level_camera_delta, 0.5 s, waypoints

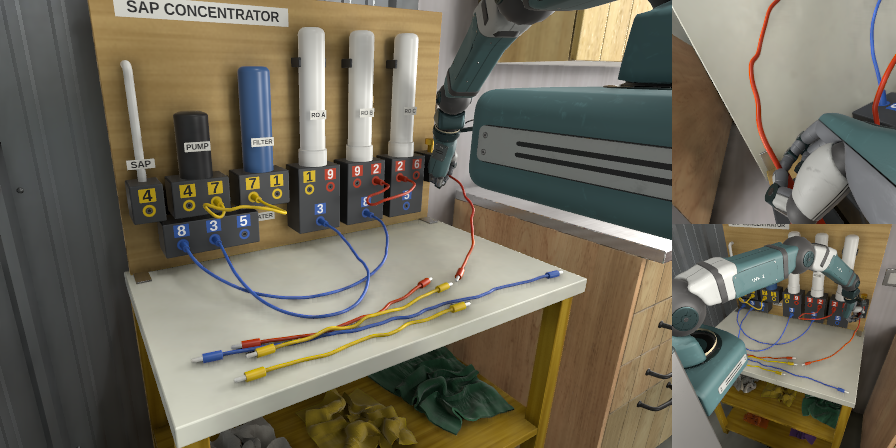R 297 256 1167, 36 56 74, -52 78 -34, 0, tips 20 37 105, 19 53 107, 7 44 73. Camera 404, 0 32 95, 100 -1 0

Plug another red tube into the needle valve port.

R490496518501498500500t499510496i502489495m500500494
